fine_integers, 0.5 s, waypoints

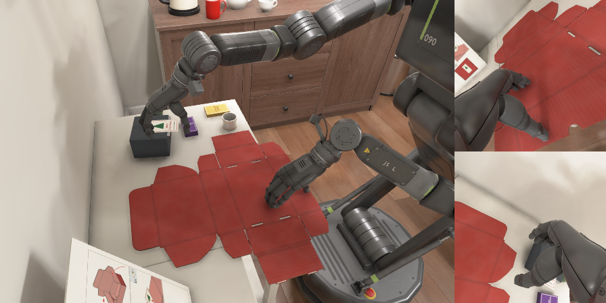R 712 -116 944, -5 0 -100, 99 -16 -5, 77, tips 15 1 125, 21 93 125, 4 92 125, -12 93 122, -28 95 107. L 433 50 799, 3 0 -100, -100 0 -3, 96, tips 15 9 124, 21 -103 125, 4 -103 126, -12 -104 122, -28 -101 104. Base. Camera 736 518 1444, -20 -71 -68, -96 27 0
71201,-11582,94449,-23706,-20124,527,7650,1529,144,12478,2059,9345,12535,412,9243,12549,-1232,9293,12158,-2789,9518,10674,43313,5003,79876,-22107,22042,-323,9600,1525,886,12404,2091,-10300,12511,441,-10345,12554,-1239,-10382,12162,-2790,-10067,10431,0,0,0

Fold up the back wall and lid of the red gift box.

71277,-11655,94512,-23713,-20149,404,7501,1531,181,12450,2057,9222,12595,415,9195,12550,-1237,9288,12162,-2770,9340,10770,42900,5022,79183,-20357,20263,-3655,9600,1516,885,12445,2097,-10292,12514,439,-10325,12556,-1246,-10385,12159,-2804,-10226,10435,-2,3,1
